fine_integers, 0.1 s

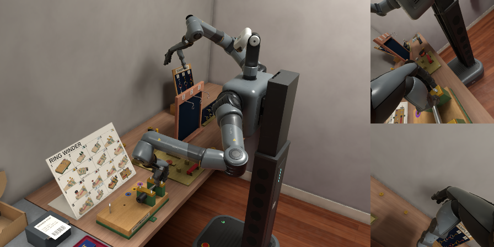R 501 -67 432, 0 0 -100, 100 0 0, 96, tips 17 -13 122, 29 106 123, 6 107 125, -18 107 121. L 218 482 113, 2 1 -100, -1 100 1, 17, tips 17 -27 123, 25 -61 125, 6 -61 123, -14 -43 56. Base. Camera -501 1527 1069, 44 -76 -47, -85 -52 4
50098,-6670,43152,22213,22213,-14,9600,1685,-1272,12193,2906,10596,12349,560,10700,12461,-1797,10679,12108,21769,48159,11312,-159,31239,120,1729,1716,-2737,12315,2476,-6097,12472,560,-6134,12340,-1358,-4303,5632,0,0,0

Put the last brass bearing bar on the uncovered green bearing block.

50085,-6709,43175,22214,22214,-4,9600,1682,-1266,12195,2905,10593,12351,560,10697,12462,-1797,10676,12109,21761,48141,11312,-163,31233,138,268,2017,-4837,11615,2376,-4898,12072,560,-5236,11942,-1347,-4308,5624,-10,1,-1
